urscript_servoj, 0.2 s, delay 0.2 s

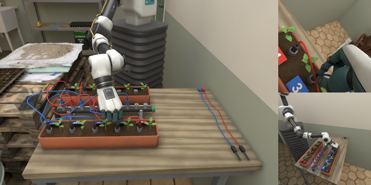R joints 21 46 62 44 -53 -2, 480 -623 113, 1 0 -100, 95 -32 1, 0, tips 18 38 124, 21 52 125, 6 44 66, -10 41 59, -22 40 53. Torso joints 439. Base. Camera 922 -945 586, -60 60 -53, 70 71 1
servoj([0.3623, 0.8098, 1.0812, 0.7626, -0.9246, -0.0324])
rq_move(255)
set_thumb([0.018, 0.038, 0.124])
set_index([0.021, 0.052, 0.125])
set_middle([0.006, 0.044, 0.066])
set_ring([-0.010, 0.041, 0.059])
set_little([-0.022, 0.040, 0.053])
set_torso([0.439])
set_base([0.000, 0.000, 0.0000])

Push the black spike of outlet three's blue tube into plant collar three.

servoj([0.3400, 0.8308, 1.1311, 0.7713, -0.9518, 0.0020])
rq_move(224)
set_thumb([0.014, 0.027, 0.124])
set_index([0.014, 0.067, 0.125])
set_middle([0.006, 0.043, 0.074])
set_ring([-0.010, 0.040, 0.065])
set_little([-0.021, 0.040, 0.058])
